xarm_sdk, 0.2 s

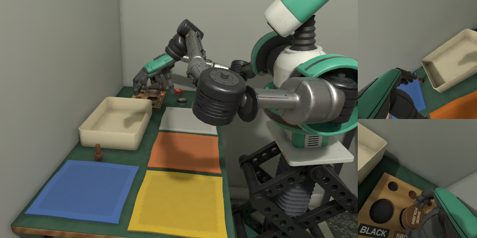R 558 -517 64, -1 -1 -100, 95 -30 0, 49, tips 15 14 124, 24 77 125, 6 78 125, -10 43 56, -22 42 51. L 496 -25 244, 0 0 -100, -100 0 0, 96, tips 15 12 123, 21 -106 124, 4 -106 125, -13 -107 122, -28 -104 102. Base. Camera 409 823 557, 0 -90 -44, -100 -3 4
right.set_servo_cartesian([558.4, -517.1, 64.0, -179.8, 0.6, 72.7])
right.set_gripper_position(434)
right.move_thumb(15.4, 13.8, 124.2)
right.move_index(24.0, 77.2, 125.2)
right.move_middle(6.5, 78.4, 125.3)
right.move_ring(-9.9, 42.6, 55.8)
right.move_little(-21.8, 41.8, 50.6)
left.set_servo_cartesian([496.4, -25.5, 243.9, 179.9, 0.0, -89.9])
left.set_gripper_position(850)
left.move_thumb(15.1, 12.0, 123.1)
left.move_index(21.1, -105.7, 124.2)
left.move_middle(4.0, -106.3, 125.3)
left.move_ring(-12.5, -106.8, 121.6)
left.move_little(-28.1, -104.4, 102.2)
base.move(0.0, 0.0, 0.0)

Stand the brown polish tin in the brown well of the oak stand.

right.set_servo_cartesian([559.8, -518.0, 61.1, -179.8, 0.7, 72.7])
right.set_gripper_position(304)
right.move_thumb(16.2, 32.0, 121.4)
right.move_index(23.0, 68.2, 123.7)
right.move_middle(6.4, 69.3, 123.3)
right.move_ring(-10.1, 42.8, 55.7)
right.move_little(-21.0, 41.0, 51.0)
left.set_servo_cartesian([496.2, -25.5, 244.0, 179.9, 0.0, -89.9])
